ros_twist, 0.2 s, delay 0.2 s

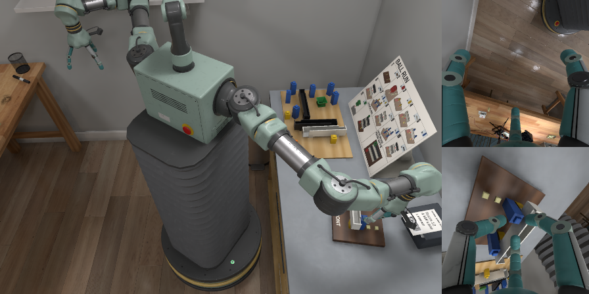R 101 -660 109, -17 34 -92, -40 84 38, 36, tips 0 -25 146, 23 13 147, -23 13 146. L 49 606 280, 0 0 -100, 0 -100 0, 142, tips 0 82 147, 71 -41 147, -71 -41 147. Base. Camera -608 -653 1170, 49 42 -77, 58 -81 -7

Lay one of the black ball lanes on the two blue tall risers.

right_twist: {linear: {x: 0.159, y: 0.168, z: -0.008}, angular: {x: -0.11, y: -0.06, z: 0.06}}
right_gripper: {position: 0.036}
right_thumb: {thumb_x: 0.000, thumb_y: 0.000, thumb_z: 0.000}
right_index: {index_x: 0.000, index_y: 0.000, index_z: 0.000}
right_middle: {middle_x: 0.000, middle_y: 0.000, middle_z: 0.000}
left_twist: {linear: {x: -0.001, y: 0.002, z: -0.001}, angular: {x: 0.00, y: 0.00, z: 0.00}}
left_gripper: {position: 0.142}
left_thumb: {thumb_x: 0.000, thumb_y: 0.000, thumb_z: 0.000}
left_index: {index_x: 0.000, index_y: 0.000, index_z: 0.000}
left_middle: {middle_x: 0.000, middle_y: 0.000, middle_z: 0.000}
cmd_vel: {linear: {x: 0.000, y: 0.000}, angular: {z: 0.00}}
